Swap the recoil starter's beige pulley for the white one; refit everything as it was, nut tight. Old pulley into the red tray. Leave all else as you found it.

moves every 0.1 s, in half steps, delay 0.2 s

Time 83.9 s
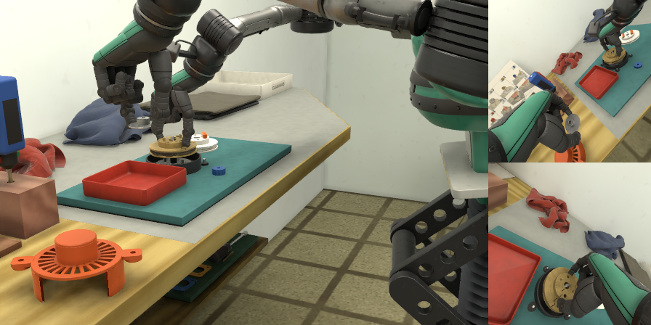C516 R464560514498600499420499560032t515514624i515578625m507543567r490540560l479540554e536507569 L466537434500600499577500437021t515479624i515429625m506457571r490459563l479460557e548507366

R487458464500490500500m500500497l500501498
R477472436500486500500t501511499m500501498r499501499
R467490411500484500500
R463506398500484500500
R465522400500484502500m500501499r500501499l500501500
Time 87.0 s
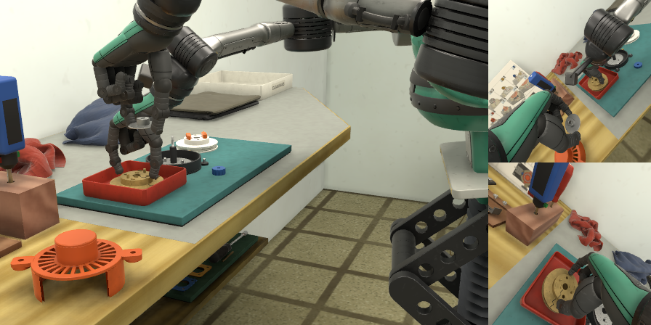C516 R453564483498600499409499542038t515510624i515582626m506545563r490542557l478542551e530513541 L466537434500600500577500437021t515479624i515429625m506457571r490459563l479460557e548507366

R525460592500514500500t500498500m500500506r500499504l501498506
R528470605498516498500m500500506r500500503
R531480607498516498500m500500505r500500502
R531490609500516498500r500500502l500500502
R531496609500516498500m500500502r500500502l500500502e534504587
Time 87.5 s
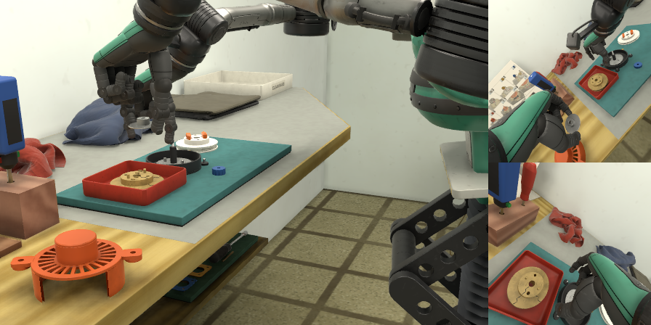C516 R459555502497600498414499552045t515506624i515587626m506544571r490540562l478539557e533508562 L466537434500600500577500437021t515479624i515429625m506457571r490459563l479460557e548507366

R531502609500514498500r500500502e537510582
R531508609500514498500r500500502
R529514607500516498500
R530520603500516498500r500500501
R528528594500514500500
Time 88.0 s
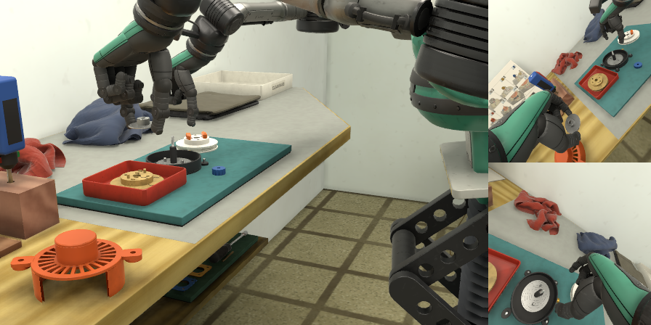C516 R466555530497600498422499562044t515506624i515587626m506544574r490540565l478539559e544510583 L466537434500600500577500437021t515479624i515429625m506457571r490459563l479460557e548507366

R523536581500512500500
R515538554500510498500
R508532528
R504518509
hold
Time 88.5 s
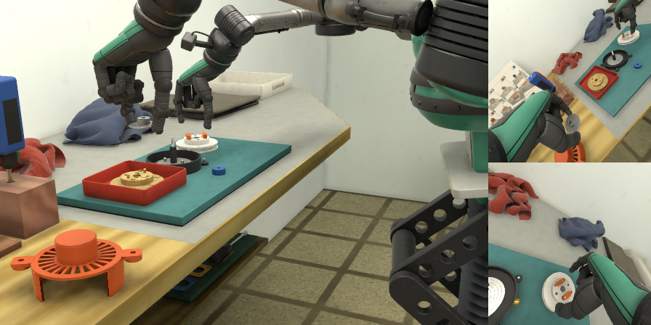C516 R472563549498600498429500570044t515506624i515587626m506544574r490540566l478539559e552513593 L466537434500600499577500437021t515479624i515429625m506457571r490459563l479460557e548507366

hold
R500500500
hold
R500506500
R502514500502502502500
R502520500
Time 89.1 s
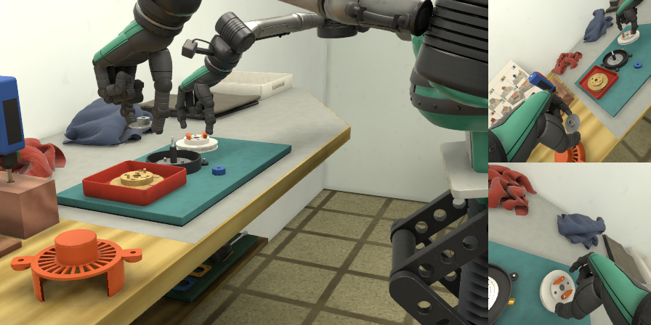C516 R472565550498600498429500571044t515506624i515587626m506544574r490540566l478539559e553513594 L466537434500600499577500437021t515479624i515429625m506457571r490459563l479460557e548507366

R502520500
R500516500
R500514500
R500510500
R500506500
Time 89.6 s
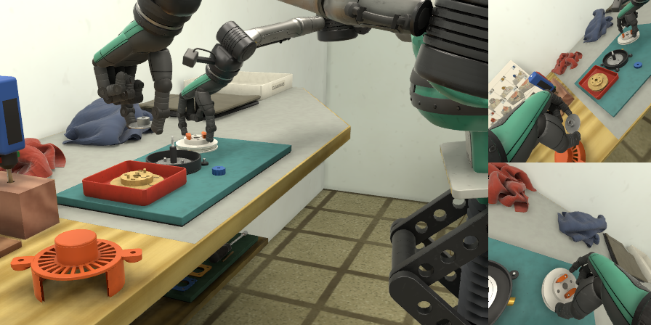C516 R472569550497600499430499571044t515506624i515587626m506544574r490540566l478539559e553515593 L466537434500600499577500437021t515479624i515429625m506457571r490459563l479460557e548507366

hold
hold
hold
Rt500502500i500498500
Rt500504500i500496500
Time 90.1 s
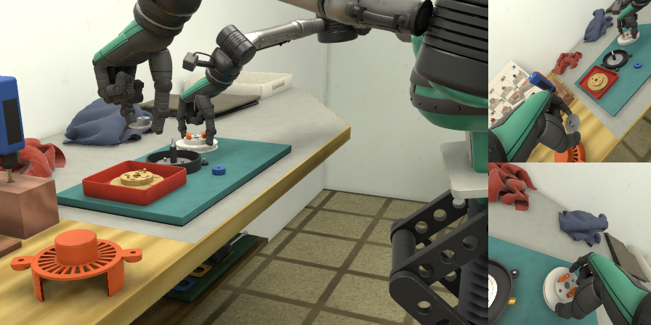C516 R472570550497600499430499571044t515506624i515587625m506544574r490540566l478539559e553516593 L466537434500600499577500437021t515479624i515429625m506457571r490459563l479460557e548507366

Rt500501500
Rt500499500i500495500
Rt500499500i500495500
Ri500495500
Ri500495500
Ri500495500
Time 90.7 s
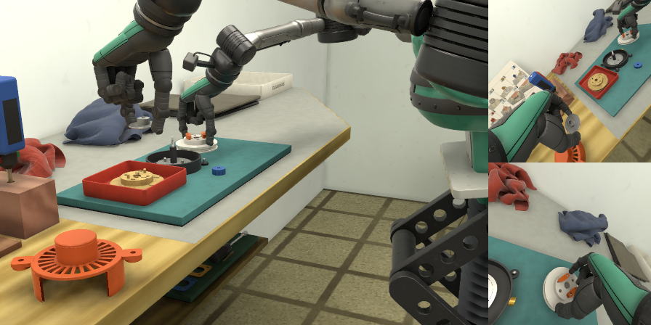C516 R472570550497600499430498571042t515506624i515582625m506544574r490540566l478539559e553515593 L466537434500600499577500437021t515479624i515429625m506457571r490459563l479460557e548507366

Ri500495500
Ri500495500
Ri500495500
Ri500495500
Ri500494500
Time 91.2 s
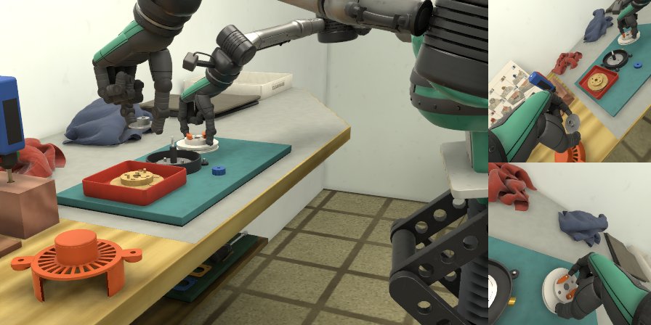C516 R472570550497600499430498571039t515506624i515576626m506544574r490540566l478539559e553515593 L466537434500600499577500437021t515479624i515429625m506457571r490459563l479460557e548507366

Ri500494500
Ri500494500
Ri500494500
Ri500493500
Rt500504500i501496499
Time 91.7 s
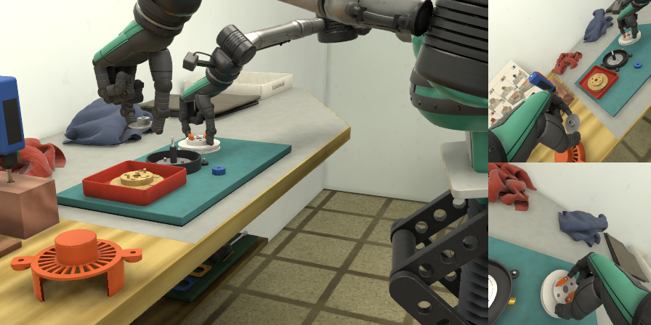C516 R472570550497600499430498571038t515504624i515571626m507544574r490540566l478539559e553515593 L466537434500600499577500437021t515479624i515429625m506457571r490459563l479460557e548507366

Rt500509500i501493498m500500499r500500499l501500499
Rt501514500i502490497m500500497r500500497l501500497
R500498500498498500500
R498482498498494500500t500514500i501490498m500500497r500500497
R498466491500486500500m500500497r500500497l501500498
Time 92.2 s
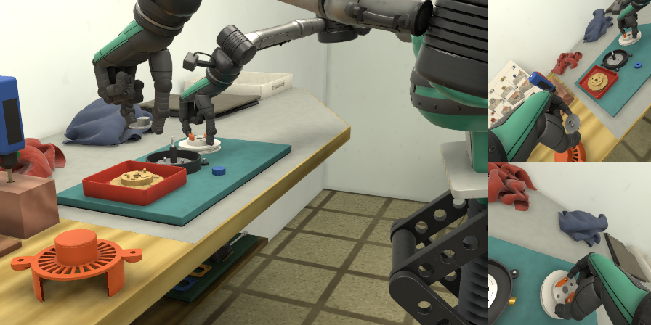C516 R472570550497600499429499571036t515505624i515569625m507544572r490540563l479539557e553515593 L466537434500600499577500437021t515479624i515429625m506457571r490459563l479460557e548507366

R495450478500476500500t500512500m500500497l501500498
R493446466500466500500t501512500m500500497r500500497l500500498
R492450455500462500500i502489498m500500497r500500497l500500498
R489458450500462500500
R487464446500462500500m500500497r500501498l500501498
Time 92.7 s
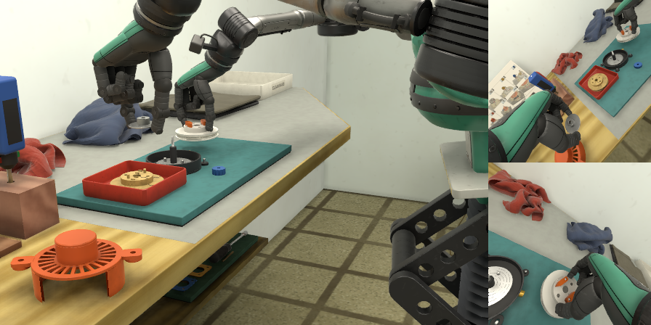C516 R471560544498600498416499554036t515506624i515570626m507544567r490540560l479539554e553511594 L466537434500600499577500437021t515479624i515429625m506457571r490459563l479460557e548507366

R486468444500462502500
R488472442500462502500m500500497r500501498l500501498
R489476440500462500500
R487480438500462500500
R487484438498462500500m500501499r499501499l500501499
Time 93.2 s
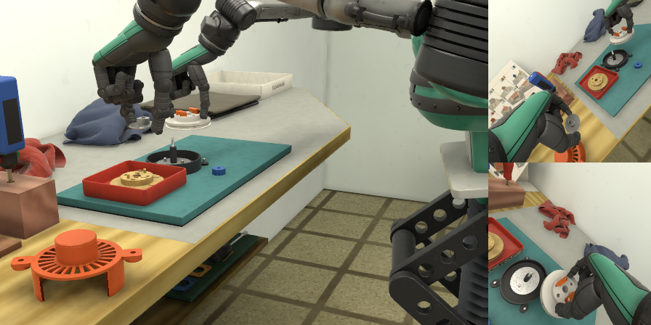C516 R467552528498600498402499519036t515506624i515570626m507544563r491541557l479541551e549509590 L466537434500600499577500437021t515479624i515429625m506457571r490459563l479460557e548507366

R487490438498462502500
R489498440500464502500
R492512455500474500500t501512500r500502500
R495518476500486500500
R498516491498494500500
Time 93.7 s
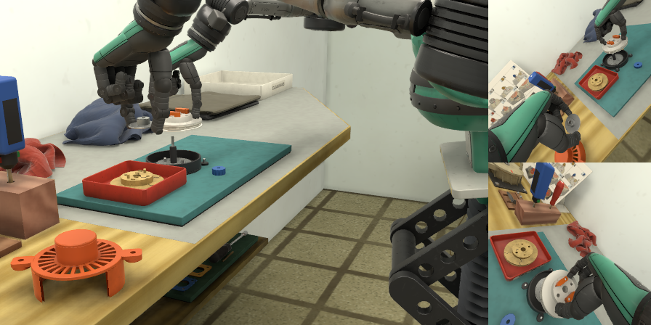C516 R464551515499600498400499492036t515506624i515570626m507545562r490542556l478542551e544509584 L466537434500600499577500437021t515479624i515429625m506457571r490459563l479460557e548507366

hold
hold
hold
hold
R494498501500502502500
R487498501
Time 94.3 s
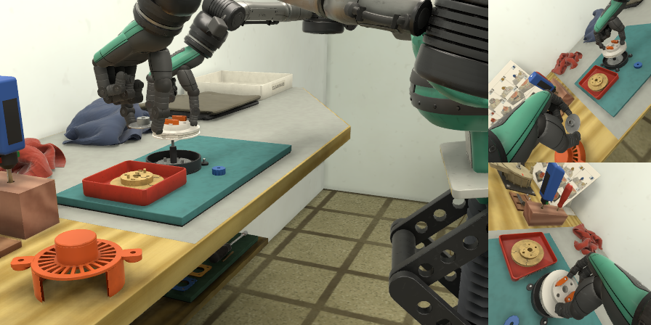C516 R464553513499600497401499489036t515506625i515570626m507545562r490543556l478542551e544510584 L466537434500600499577500437021t515479624i515429625m506457571r490459563l479460557e548507366

R490498500
hold
hold
hold
hold
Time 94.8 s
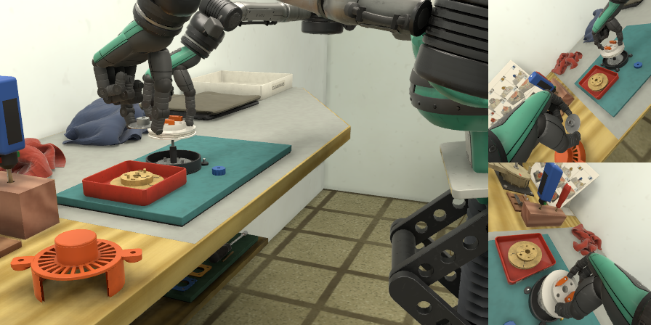C516 R462553514498600497401498490036t515506625i515570626m507545562r490543556l478542551e543510583 L466537434500600499577500437021t515479624i515429625m506457571r490459563l479460557e548507366

hold
R500502500
R500510500
R502520500
R502526500
R502528500
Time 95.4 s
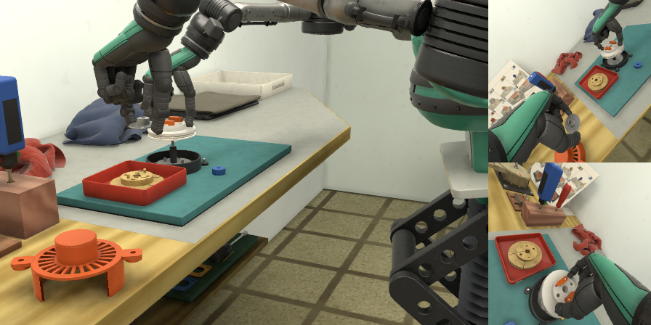C516 R462555514498600497401498490036t515506625i515570626m507545562r490543556l478542551e543511583 L466537434500600499577500437021t515479624i515429625m506457571r490459563l479460557e548507366

R500528498t502512500
R500528498
R502526500
R502522500
R500518500
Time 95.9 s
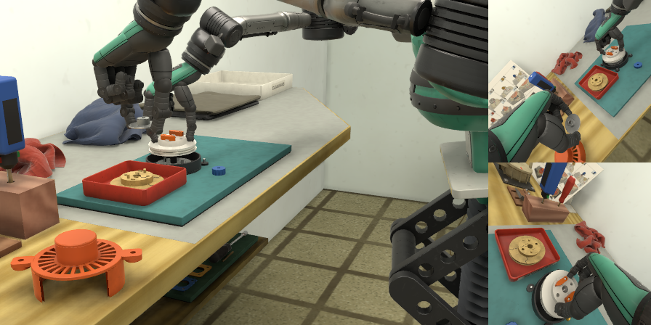C516 R462563513498600497401498490036t516506625i515570626m507545562r490543556l478542551e543514583 L466537434500600499577500437021t515479624i515429625m506457571r490459563l479460557e548507366

R500514500
R502512500
R502510500
hold
R500502500
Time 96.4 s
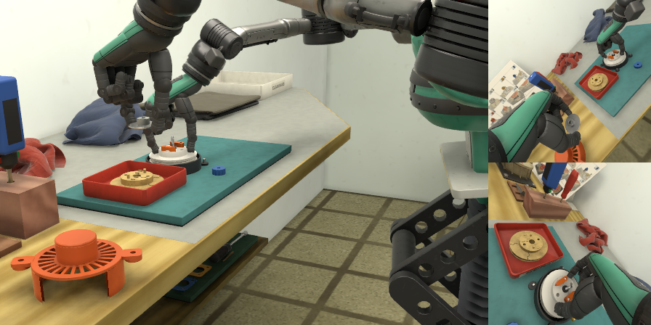C516 R462567514498600497401498490036t517506625i515570626m507545562r490543556l478542551e544516583 L466537434500600499577500437021t515479624i515429625m506457571r490459563l479460557e548507366

hold
hold
Rt500506500i500494499 L501500506
Rt500499500i500499500 L499500512500498500500
R500498500i500501500 L500502516
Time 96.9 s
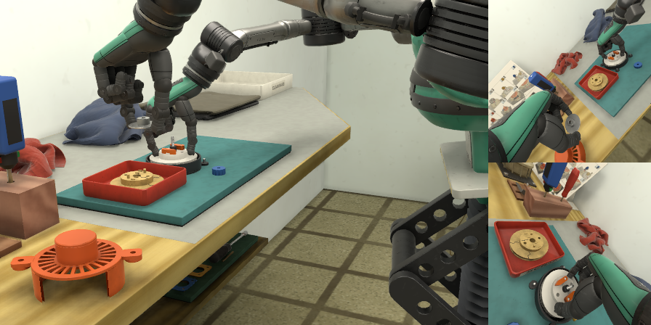C516 R462567514498600497401498490036t517506625i515570626m507545562r490543556l478542551e544516583 L466537434500600499577500437021t515479624i515429625m506457571r490459563l479460557e548507366

R500496500t500498500i500502500 L500502516500498500500
R500482500t500498500i500502500 L500502516500498500500
R502466500t500498500i500503500 L500502520500496500500
R503444503502502500500t499493500i500511500m500499504r500498503l500499503 L499504549500492502500
R508430510502504500500t499496500i500515499m500498507r500499503 L498508582500490502500
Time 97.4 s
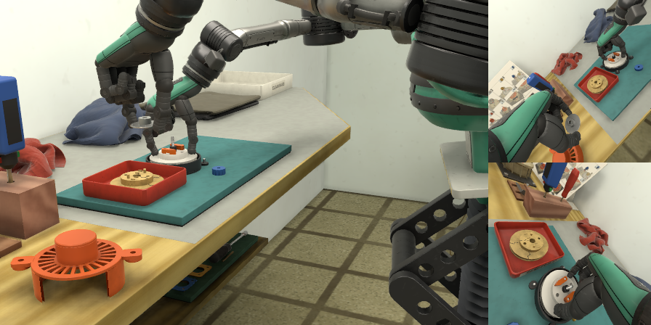C516 R462565513498600497401498490040t517503625i515572626m507545562r490543556l478542551e543515583 L466538438500600499579500438021t515479624i515429625m506457571r490459563l479460557e545505367

R525422528500506500500t499499500i500512499m500498508r500498506l501498506 L499510604500488500500
R546428549500508500500t499503500m500499507l500499504 L498510612500484500500e431460552
R563440567500510500500t499504500m500500505l500500503 L499510615500484502500
R573454578502508498500t500505500r500500502l500500502 L499510615500484502500
R578466581500508498500t500505500r500500502 L499514615500484502500
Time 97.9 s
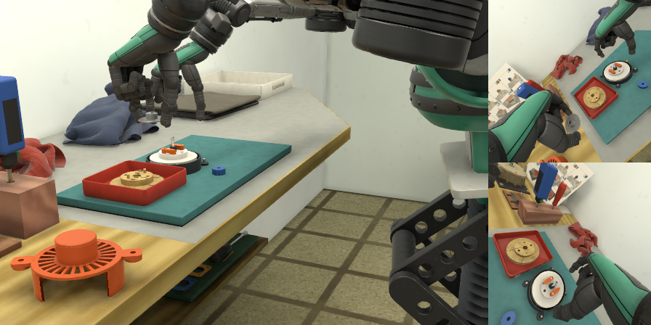C516 R470547522497600498400497496049t515501625i515587625m507543572r490541562l478540557e550508591 L465541463500600499585500448021t515479624i515429625m506457571r490459563l479460557e530497378

R580474583500508498500t500504500r500500502l501500502 L498516612500484502500e433468590
R582480584501508496500r500500502 L498518612500484502500e439468597
R581480586503508497500 L498522610500484500500
R584484584503508497500r500499501l500499501 L498528610502484500500
R582486584500508498500 L497536604502484502500
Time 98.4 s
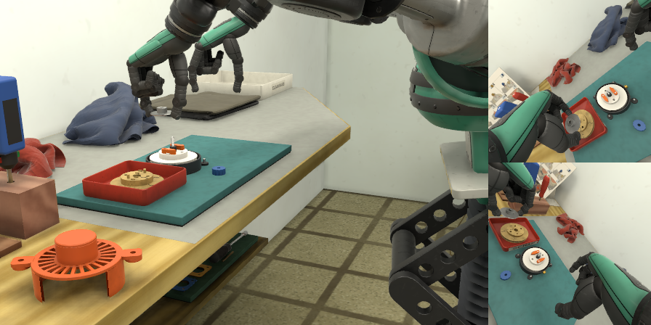C516 R491540543498600499400498503044t515506625i515587625m507543574r490541565l479540559e572506607 L465545492500600497592499460021t515479624i515429625m506457571r490459563l479460557e514490401

R577488579500508498500 L501548588500486502500e466508597
R570488573500508498500 L501554570500488502500e477510583
R553488555 L499548541502490502500
R535492536500502498500 L498538516
R517496516 L500522502
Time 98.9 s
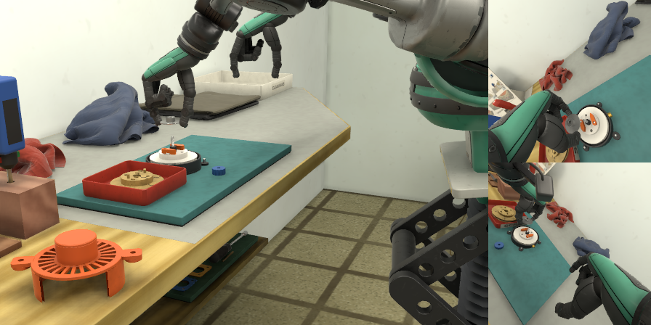C516 R509537561498600499400498509044t515506625i515587625m507543574r490540566l478539560e598507614 L464556512499600497596500472021t515479624i515429625m506457571r490459563l479460557e506492423

L498508500500500500500
L500500500
hold
hold
hold
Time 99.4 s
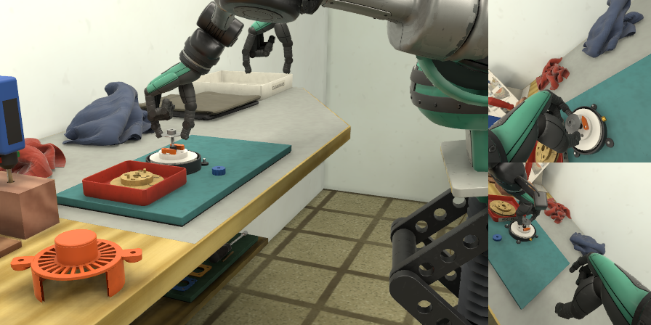C516 R511537563499600499400499509044t515506625i515587625m507543574r490540566l478539560e601507614 L464560513499600497596500472021t515479624i515429625m506457571r490459563l479460557e506493425

L500498498
hold
hold
L500498500
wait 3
L502500498502500500500
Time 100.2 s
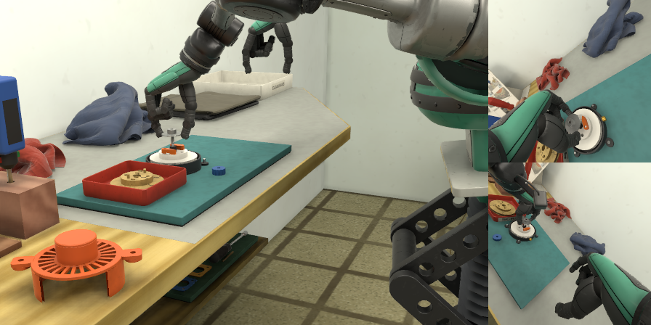C516 R511537563499600499400499509044t515506625i515587625m507543574r490540566l478539560e601507614 L464559512499600498596501472021t515479624i515429625m506457571r490459563l479460557e506493424

L502502498
L502506500
L500508500
L500510500
L500510500
L500512500
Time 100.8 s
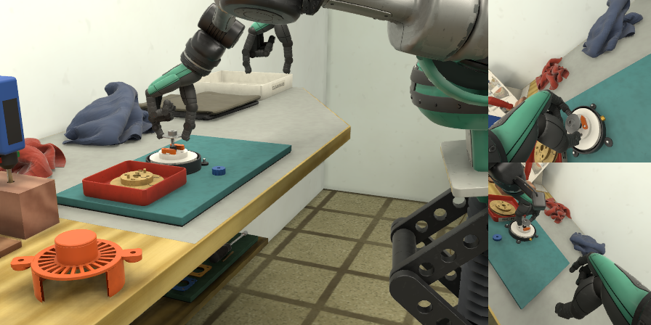C516 R511537563499600499400499509044t515506625i515587625m507543574r490540566l478539560e601507614 L464561512499600498596501472021t515479624i515429625m506457571r490459563l479460557e506494424

L500510500
L500510498
L500510498
L500510500
L500508500
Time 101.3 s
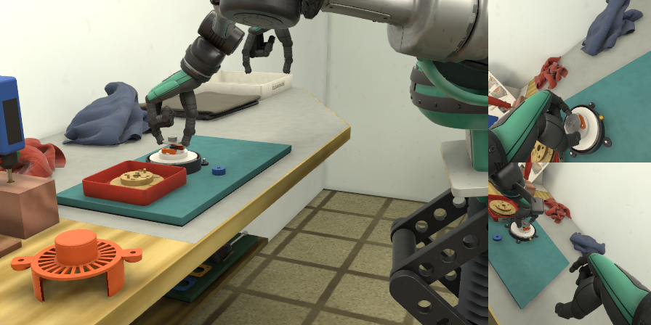C516 R511537563499600499400499509044t515506625i515587625m507543574r490540566l478539560e601507614 L464564512499600498596501472021t515479624i515429625m506457571r490459563l479460557e505496424

hold
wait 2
Lt500497500i500503500
L502498500t500499500i500501500
Lt500501500i500499500
L500496500t500502500i500499500
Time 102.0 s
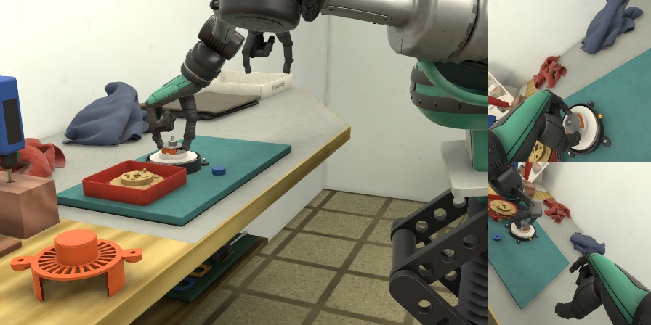C516 R511537563499600499400499509044t515506625i515587625m507543574r490540566l478539560e601507614 L464565512499600498596501472022t515479624i515428625m506457571r490459563l479460557e505496424

L500488500t500502500i500498500
L500478500t500503500i500497500
L500470500t500504500i500495500
L500464500m500500502r500500502l500500501e505480497
L500466500i500497500l500500502
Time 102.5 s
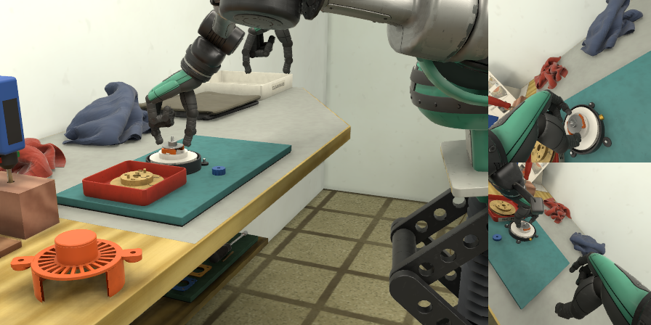C516 R511537563499600499400499509044t515506625i515587625m507543574r490540566l478539560e601507614 L464560512499600498596501472028t515483624i515424625m506457571r490459563l479460557e506495424

L500474500m500500502
Lr500501501
L500494498m500500501r500501501
hold
hold
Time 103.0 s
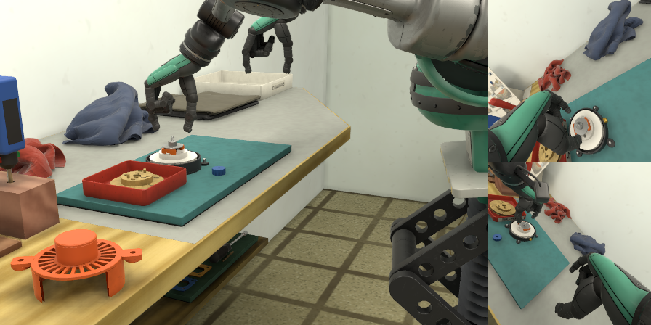C516 R511537563499600499400499509044t515506625i515587625m507543574r490540566l478539560e601507614 L464556512499600498596501472030t515485624i515422625m506457574r490460566l479460559e506492423

L500500500
hold
hold
L500502500
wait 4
Lt500503501i501496501m500500505
Lt500511501i503486501m499495523
Lt500521500i505481500m499471544
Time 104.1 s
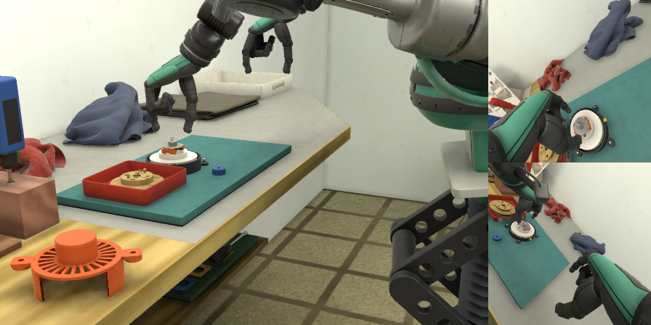C516 R511537563499600499400499509044t515506625i515587625m507543574r490540566l478539560e601507614 L464556512499600498596501472033t515486625i516420626m506457577r490460566l479460559e506492423

Lt500523498i506478498m500448544
Lt500518497i506485497m501444527
Lt500509498i504492498m501461508
hold
hold
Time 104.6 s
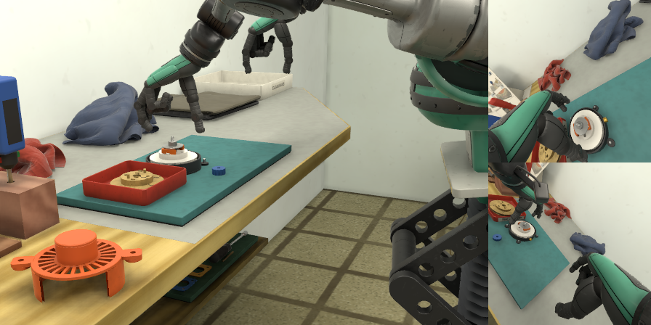C516 R511537563499600499400499509044t515506625i515587625m507543574r490540566l478539560e601507614 L464556512499600498596501472096t515511623i523395624m506400626r490460566l479460559e506492423

hold
L513492495500488500500t500497501i500507501m500503500
L527486490500476500500t500492501i500513501m500509500
L540486486500468500500t500489501i500516501m500512500
L547490484500466500500t500488500i500513500m500512500e504484509
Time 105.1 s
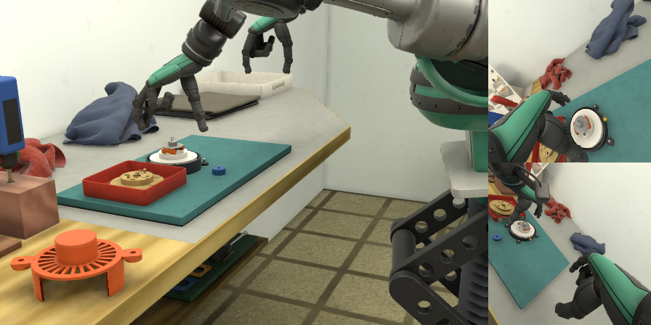C516 R511537563499600499400499509044t515506625i515587625m507543574r490540566l478539560e601507614 L467555511499600498598501480095t515509624i524401625m506398625r490460566l479460559e506491424

L549496480500464500500t500488500i500513500m500512500e504482509
L548504480500462498500t500487500i500513500m500512500e503486515
L545514481500462498500t500486500i500513500m500512500
L545524483500464498500t500488500i500511500m501512500
L540532486500464500500t500489500i500505500m501512500
